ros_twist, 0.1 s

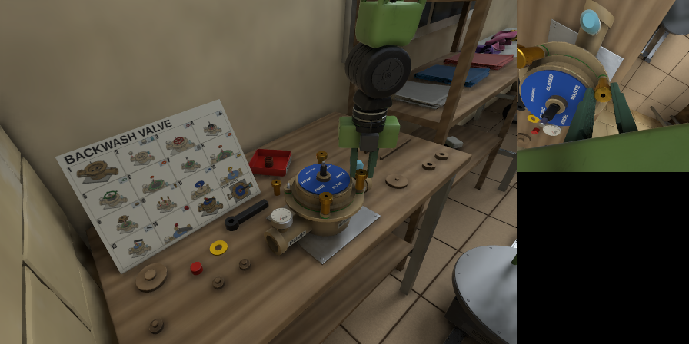R 720 58 137, 0 0 -100, -98 19 0, 26. Base. Camera 911 567 529, 7 -82 -57, -99 -1 -11

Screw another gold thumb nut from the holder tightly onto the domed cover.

twist: {linear: {x: 0.000, y: 0.000, z: 0.000}, angular: {x: 0.00, y: 0.00, z: -0.87}}
gripper: {position: 0.013}
cmd_vel: {linear: {x: 0.000, y: 0.000}, angular: {z: 0.00}}
